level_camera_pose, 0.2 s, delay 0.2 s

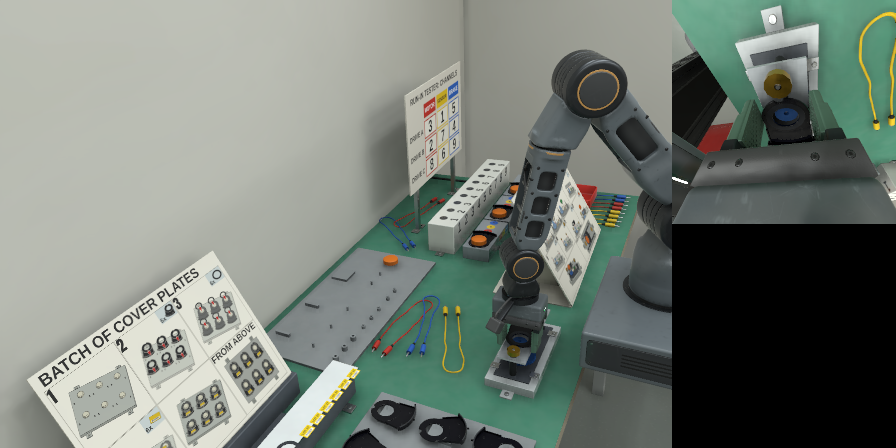R 290 789 1007, 0 100 0, -86 0 52, 57. Base. Camera 878, -5 44 90, 99 11 0
R572697502500600500414500552057 B500500500

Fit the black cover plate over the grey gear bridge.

R572700502500600500414500552046
